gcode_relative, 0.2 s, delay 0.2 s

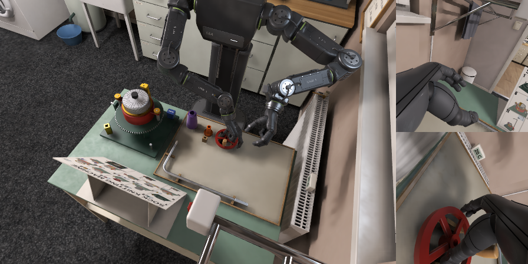R 437 189 36, 33 -10 -94, 30 95 0, 80, tips 12 -7 104, 20 86 105, 5 85 105, -9 34 55, -18 33 50. L 549 266 282, 57 -59 -57, -72 -70 0, 46, tips 13 -10 105, 20 -69 105, 5 -68 106, -8 -34 55, -18 -33 50. Base. Camera 1046 237 981, -52 -18 -83, -38 92 4

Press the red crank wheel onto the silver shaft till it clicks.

T1 G91 G1 X0.0 Y0.0 Z0.0 A0.0 B0.0 C0.0 S69.9
T1 M100 (thumb) 0.0 3.9 -0.1
T1 M100 (index) 0.0 -4.0 0.0
T1 M100 (middle) 0.0 -3.9 0.0
T2 G91 G1 X0.0 Y0.0 Z0.0 A0.0 B0.0 C0.0 S46.2
